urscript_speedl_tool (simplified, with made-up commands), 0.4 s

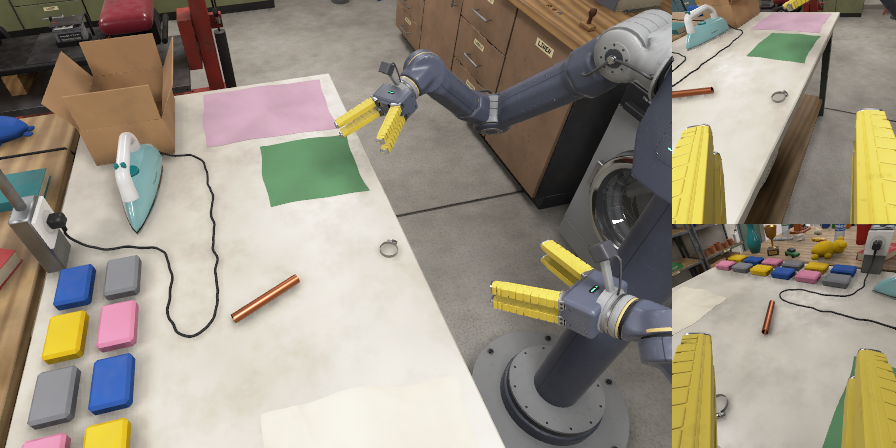R 34 611 830, -67 31 -67, -65 20 74, 109. L 292 623 468, -57 34 75, 79 0 61, 109. Camera 1698, -2 73 68, 100 3 0

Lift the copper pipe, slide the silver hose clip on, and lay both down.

right: speedl(in_tool([-0.012, -0.043, 0.227, -0.07, -0.25, -0.11]), a=5)
right: rq_move(142)
left: speedl(in_tool([-0.001, -0.009, 0.197, 0.13, -0.25, -0.08]), a=5)
left: rq_move(103)
